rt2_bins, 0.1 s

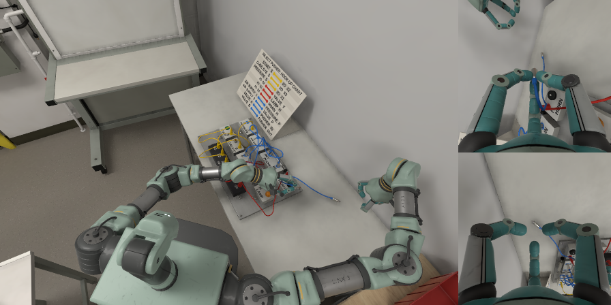R 481 -585 157, 3 2 -100, -11 99 2, 29, tips 0 -23 132, 19 11 133, -20 11 132. L 484 -305 150, 17 -91 -37, -88 2 -47, 7, tips 0 11 145, 10 -6 144, -9 -6 145. Base. Camera -29 -173 1044, 55 14 -82, 25 -97 0

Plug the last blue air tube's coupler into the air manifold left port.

0 127 128 128 127 129 127 203 128 128 128 128 128 128 128 128 128 128 128 128 128 128 127 218 128 128 128 128 128 128 128 128 128 128 128 128
